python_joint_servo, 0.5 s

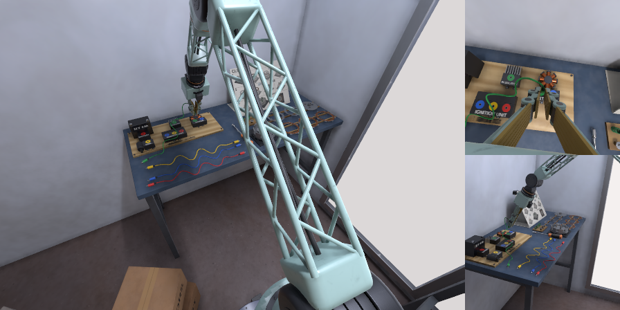R joints 6 51 81 5 22 -11, 1085 -106 123, 43 -1 -90, 1 -100 2, 10. Torso joints 149. Base. Camera 54 172 744, 65 -33 -68, -45 -89 0
arm.servo_j([0.110, 0.894, 1.410, 0.087, 0.392, -0.195])
arm.gripper.move(0.010)
torso.move(0.149)
base.move(0.000, 0.000, 0.000)

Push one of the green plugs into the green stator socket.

arm.servo_j([0.111, 0.909, 1.416, 0.120, 0.365, -0.218])
arm.gripper.move(0.000)
